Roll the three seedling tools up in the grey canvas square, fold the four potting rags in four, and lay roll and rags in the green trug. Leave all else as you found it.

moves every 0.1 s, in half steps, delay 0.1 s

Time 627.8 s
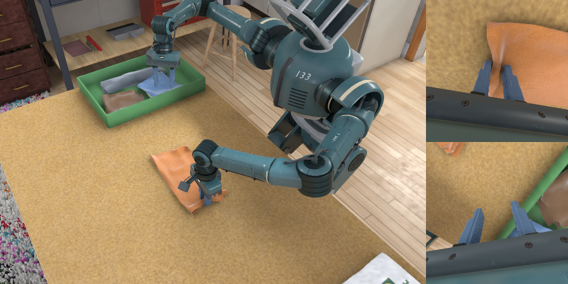C543 R458710546496597476401500517046e493668626 L495747447498600504450496587020e562677410

hold
L500502500498500499497
hold
L501502498500500500497
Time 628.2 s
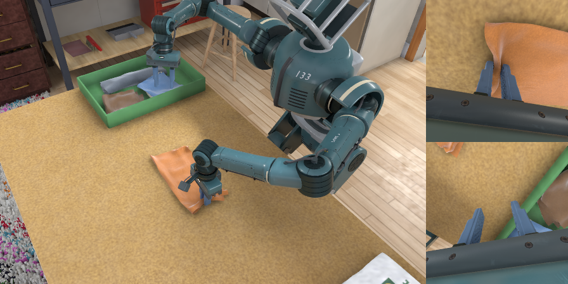C543 R458710546496597476401500517046e493668626 L495747447498600503450496587014e562677410

hold
L501502498500500500497
hold
hold
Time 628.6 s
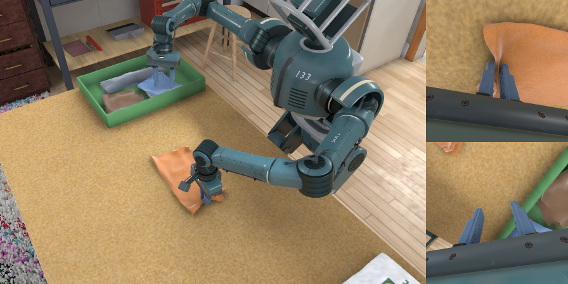C543 R458710546496597476401500517046e493668626 L495747447498600504451496587010e562677410

hold
hold
L498504499
L497504501
hold
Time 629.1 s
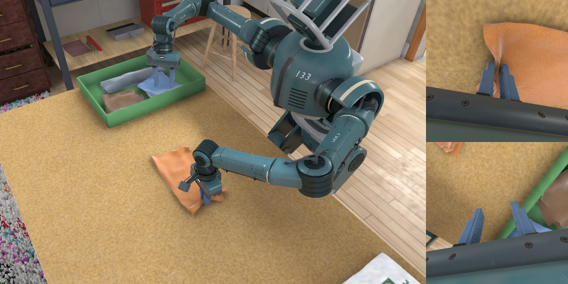C543 R458709546496597476401500517046e493668626 L495747447498600504451496587010e562677410

L499502502
L498502503
hold
hold
L496504502
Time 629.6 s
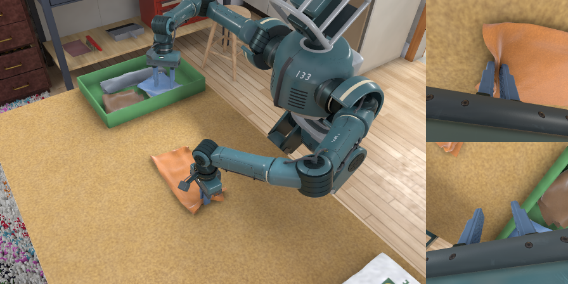C543 R458709546496597476401500517046e493668626 L495747447498600503450496587010e562677410

L497504505
hold
L498504503
L497504505
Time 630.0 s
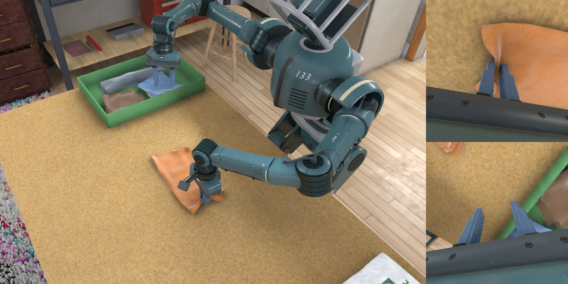C543 R458709546496597476401500517046e493668626 L495747447498600503450496587010e561677410

hold
hold
L498504503
L497504505
hold
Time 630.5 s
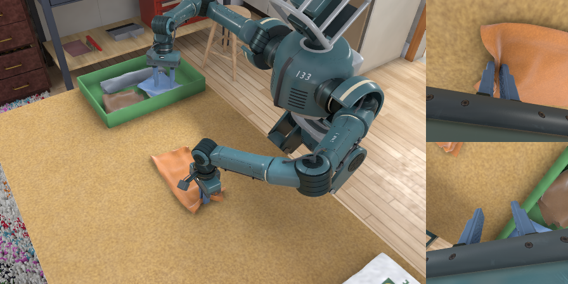C543 R458709546496597476401500517046e493668626 L494747448498600503450496587010e561677411

L497504505
hold
hold
hold
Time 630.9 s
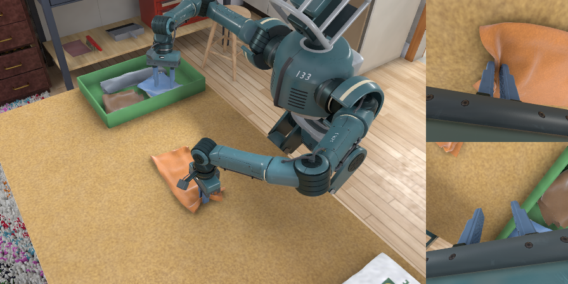C543 R458709546496597476401500517046e493668626 L494747448498600503450496587010e561677411

L498502503501500498497
hold
L499500502500500500500
hold
L499500502
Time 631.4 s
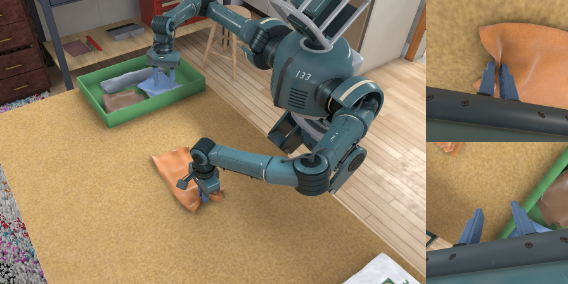C543 R458710546496597476401500517046e493668626 L494747448498600503450496587009e560677411

L499498502
hold
hold
hold
L503496495
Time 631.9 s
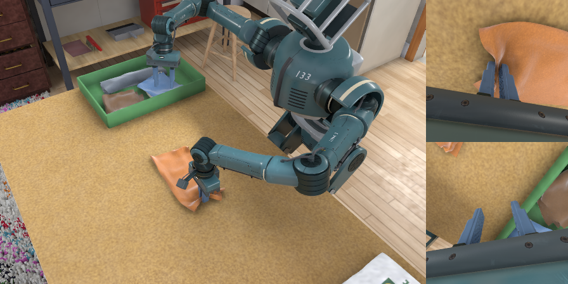C543 R458709546496597476401500517046e493668626 L494747449498600503450496587009e560677411

L506492490
L508492486
L508494486
L509496484500500500497
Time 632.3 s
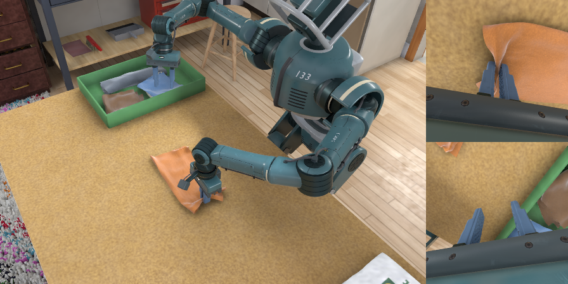C543 R458710546496597476401500517046e493668626 L495746446498600503450496587009e563677410

L510496483
L512498479502500501497
L512500479
L513500477
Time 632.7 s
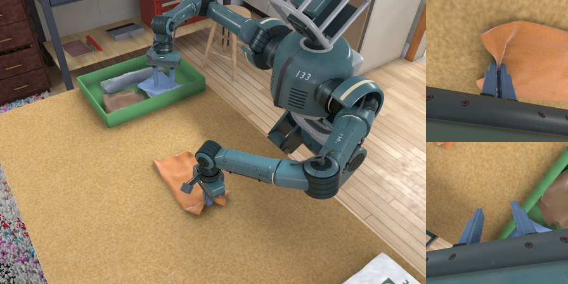C543 R458709546496597476401500517046e493668626 L498745442498600504450495587004e566676407

L513500477500500500505
L514500476
L515500474
L516500472502500501500
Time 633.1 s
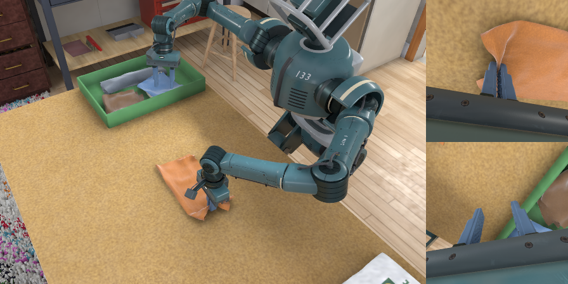C543 R458710546496597476401500517046e493668626 L500745437497600504450495587004e570676405

L517500471
L517500471
L518498469
L519500467e524494491
